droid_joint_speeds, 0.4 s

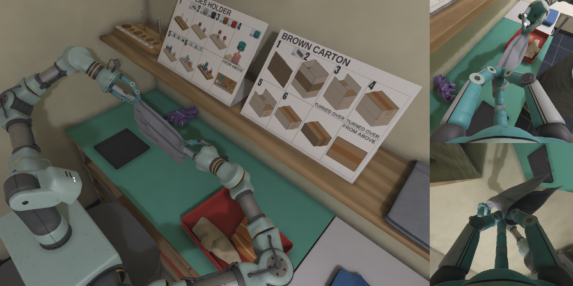R joints 86 33 -80 102 -48 29 1, 500 91 322, 2 99 -14, -87 -5 -49, 0, tips 0 -4 148, 9 7 148, -6 4 148. L joints 132 79 -102 98 -69 83 -117, 464 337 403, 43 -72 -55, -59 -69 43, 0, tips 0 5 147, 6 -3 148, -7 -8 148. Torso joints 294. Base. Camera 47 -437 1043, 53 46 -71, 70 -71 6

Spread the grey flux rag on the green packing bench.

[0.54, -0.10, -0.47, -0.07, -0.10, 0.13, 0.30, 0.71, 0.000, 0.000, 0.000, 0.000, 0.000, 0.000, 0.000, 0.000, 0.000, -0.39, 0.08, -0.08, -0.14, 0.30, -0.09, -0.69, 0.70, 0.000, 0.000, 0.000, 0.000, 0.000, 0.000, 0.000, 0.000, 0.000, -0.002, 0.000, 0.000, 0.000]
